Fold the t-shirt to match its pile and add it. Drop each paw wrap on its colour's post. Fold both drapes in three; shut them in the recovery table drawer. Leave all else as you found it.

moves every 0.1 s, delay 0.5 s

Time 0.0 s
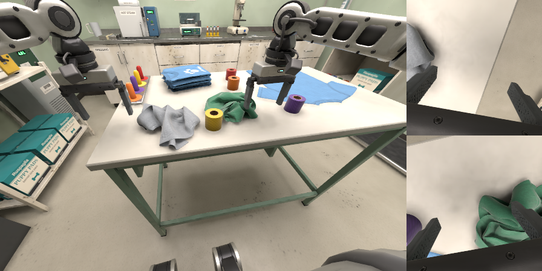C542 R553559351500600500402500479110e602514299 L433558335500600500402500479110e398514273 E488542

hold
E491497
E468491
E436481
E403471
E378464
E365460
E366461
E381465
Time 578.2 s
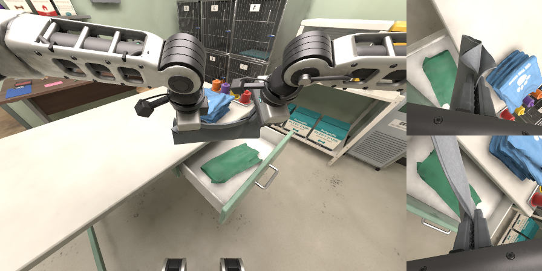C543 R540564336493588547488452587004e609513282 L493564329493588547487452587003e424508299 E500543

R513507528501487501500e499504502 L523507508501488500500
R512508528501487501500e497507505 L522508509501488500500
R510510526501487500500 L520510508501488500500
R507511524501488500500 L517511508501488500500
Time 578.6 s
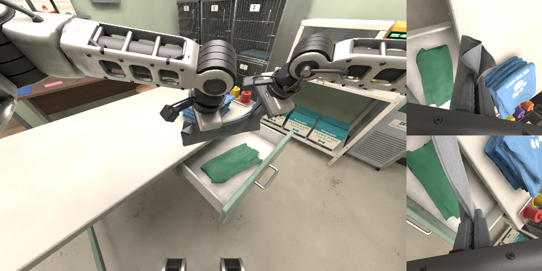C543 R545566347484588545472452583004e612517280 L500566331484587546471452583003e436509302 E500543

R503513521501490500500 L512513508501489500500
R499516519501491500500 L507516508501492500500
R496522517501494500500 L503522510501495501500e513511500
R494527516502496500500 L499527511501496501500e510514501
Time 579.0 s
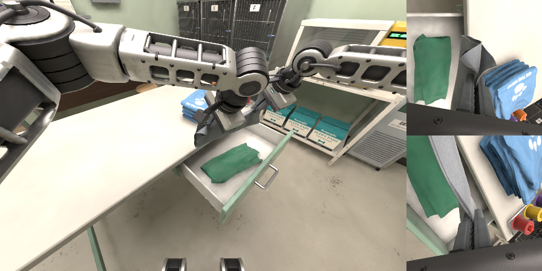C543 R551569359475587542457451576004e612520281 L510569335475587542457451576003e451512304 E500543

R494531514502496501500 L497531511501496500500e505515501
R493532512501496501500 L495532510501497500500e504518502
R493532510 L495531508501498500500e502518502
R494531507 L495531505
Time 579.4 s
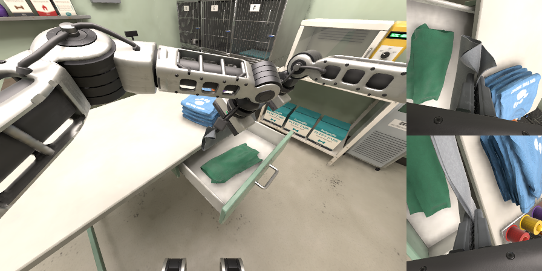C543 R551576368469587539446450568004e608525286 L514576338469587539446450568003e461516304 E500543

R495532505 L495531505
R496531504 L496531505
R498525503 L497525503
R499517502 L498517502
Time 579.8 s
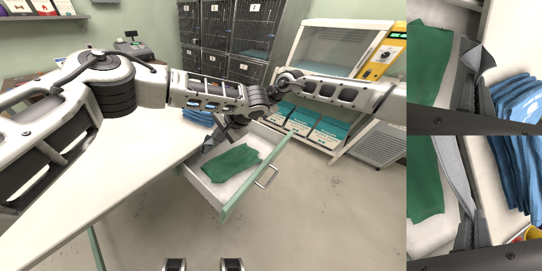C543 R549590374465586538443448564004e603532290 L513590343466586538444448564003e464523304 E500543

R499508501 L499508500
hold
L500500500
hold
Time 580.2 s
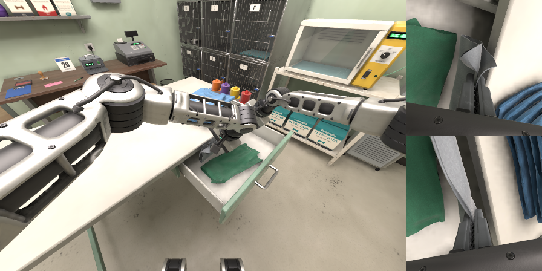C543 R546604376466586538443449564004e599538293 L511603345466586538443449564003e465532304 E500543

hold
hold
L500499500
hold
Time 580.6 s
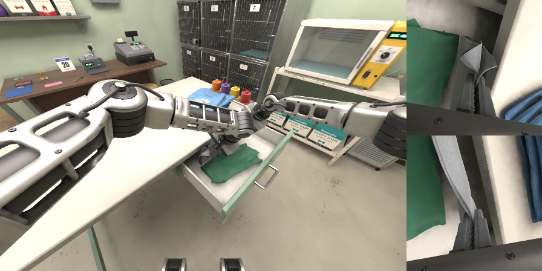C543 R546607377466586539443448564004e597541294 L511607345466586539443448564003e465534304 E500543

hold
L500501500
R501504499 L500504500
R502508498500499499500 L501508499
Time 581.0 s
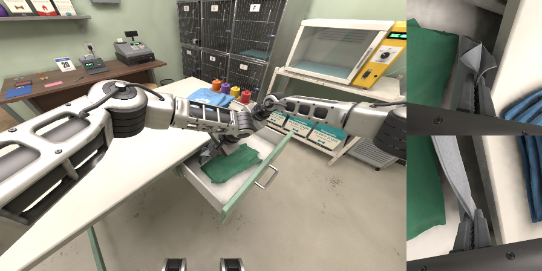C543 R546607377466586538443448564004e597541294 L511607345466586539443448564003e465535304 E500543

R503512497499499499500 L503511497499500499500
R503513497499500499500 L504514496
R503514496499500499500 L504515496499500499500
R504514495499500498500 L505514495498500498500
R506514494498500498500 L506513494498500498500e503504498
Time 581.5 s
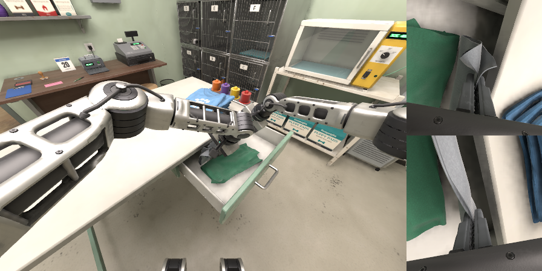C543 R546608377466586538443449564004e598541294 L511608345466586539443448564003e465535304 E500543

R507513493497500498500 L506513493498500498500
R508513492497500497500 L508513492497499497500
R508512491497500497500 L508512491497499497500
R508512491497500497500 L508511491497500497500
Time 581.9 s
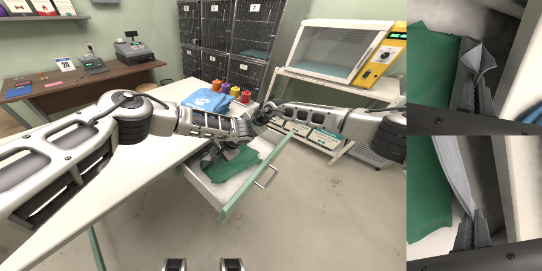C543 R548614375467587537442451565004e597543294 L512614344467587537443450565003e466539304 E500543

R509512491497500497500 L509512491497500497500
R508511492496500496500 L509512492496500496500
R508511492495499496500 L508511492495500495500
R508511492494499495500 L507511492494500495500
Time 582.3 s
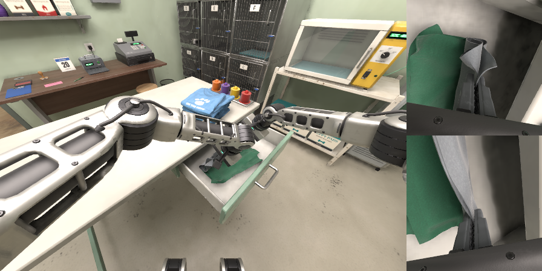C543 R551619372470590533440455567004e598545293 L515619340470589533440455567003e468541303 E500543

R508512492494500494500 L508511492494500495500
R507511492494500494500 L508511491494499495500
R507510492494500495500 L508511492495499495500
R506508493495499496500 L506509493496500496500
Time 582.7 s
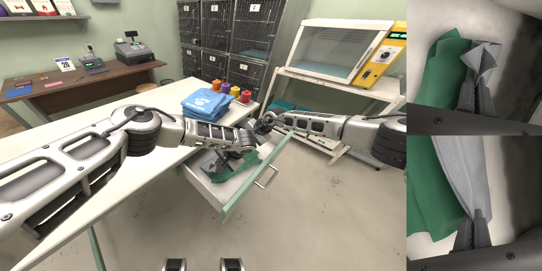C543 R554624368475593528438462569004e598546293 L519624337475592528438462569003e469545302 E500543

R504506496497499497500 L504505495497500497500
R502503498 L502502498498500498500
hold
L500501500
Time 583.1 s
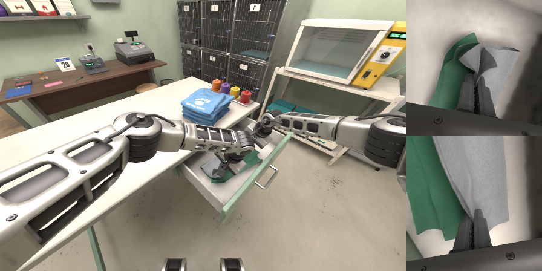C543 R558629365482596520436473572004e596547294 L523629333482596520435473571003e469549301 E500543

hold
L500500500
hold
hold
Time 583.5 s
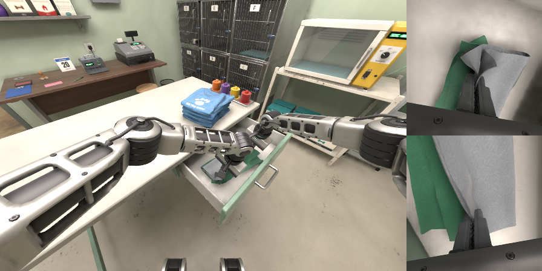C543 R559631363485598516434478572004e595547294 L524631331485598516435478572003e468551301 E500543

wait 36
R500500500499500500517 L500500500500500500517
R500500499498500499500 L500500500498500499500
R501499499497500497500 L501499499497500497500
R503498498495500495500 L502498497495499495500
R504498496494500494500 L504498495494500494500
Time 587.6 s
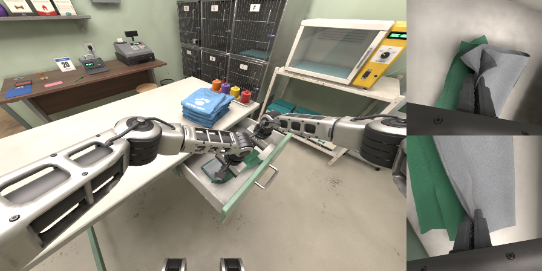C543 R559631363485598516434478572004e595547294 L524631331485598516435478572003e469551301 E500543

R505498494493500494500 L505498494493500494500
R507497493493500494500 L507497493493500494500
R510496490494500494500 L511497490494500494500
R512496487494500494500 L513496488494500494500
